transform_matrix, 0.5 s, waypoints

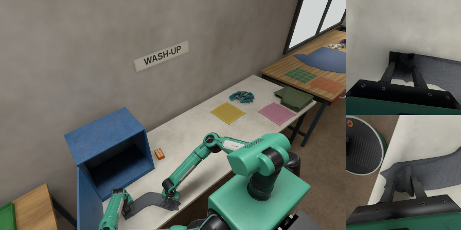R 478 152 20, 0 0 -100, 81 59 0, 44. L 615 419 19, 0 0 -100, 0 -100 0, 44. Base. Camera -91 420 1326, 65 -39 -65, -58 -81 -8
right matrix: -0.591 0.807 -0.002 0.478 0.807 0.591 0.004 0.152 0.005 0.000 -1.000 0.020; gripper: 0.044
left matrix: 1.000 -0.001 -0.002 0.615 -0.001 -1.000 -0.005 0.419 -0.002 0.005 -1.000 0.019; gripper: 0.044
base: 0.000 0.000 0.000

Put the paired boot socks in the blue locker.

right matrix: -0.595 0.804 0.000 0.473 0.804 0.595 0.012 0.133 0.010 0.007 -1.000 0.068
left matrix: 1.000 -0.003 0.000 0.615 -0.003 -1.000 0.001 0.417 0.000 -0.001 -1.000 0.059
